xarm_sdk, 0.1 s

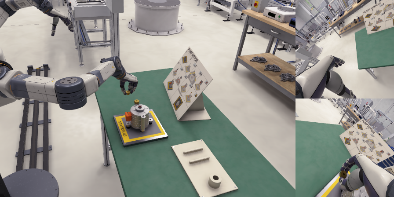R 584 -383 1012, 0 0 -100, 100 -4 0, 18, tips 15 30 124, 25 62 125, 7 63 125, -10 42 56, -22 42 51. L 496 86 1226, 0 0 -100, -100 0 0, 96, tips 15 12 123, 21 -106 124, 4 -106 125, -13 -107 122, -28 -104 102. Camera -127 -1220 1714, 60 58 -56, 71 -70 4
right.set_servo_cartesian([583.9, -383.3, 1011.5, -179.9, -0.1, 87.5])
right.set_gripper_position(159)
right.move_thumb(15.4, 29.6, 123.7)
right.move_index(24.5, 61.9, 125.2)
right.move_middle(6.6, 63.2, 125.0)
right.move_ring(-10.4, 42.4, 56.0)
right.move_little(-22.0, 41.9, 50.9)
left.set_servo_cartesian([495.6, 85.7, 1225.6, 180.0, -0.1, -89.9])
left.set_gripper_position(850)
left.move_thumb(15.1, 12.0, 123.1)
left.move_index(21.1, -105.7, 124.2)
left.move_middle(4.0, -106.2, 125.3)
left.move_ring(-12.5, -106.9, 121.5)
left.move_little(-28.1, -104.4, 102.2)

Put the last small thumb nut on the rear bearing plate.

right.set_servo_cartesian([567.2, -436.2, 1031.0, -179.9, -0.1, 98.7])
right.set_gripper_position(27)
right.move_thumb(17.3, 42.7, 119.8)
right.move_index(23.0, 54.5, 122.7)
right.move_middle(6.3, 57.1, 122.8)
right.move_ring(-10.6, 42.6, 55.9)
right.move_little(-21.5, 41.5, 51.2)
left.set_servo_cartesian([495.6, 85.6, 1225.6, 180.0, 0.0, -89.9])
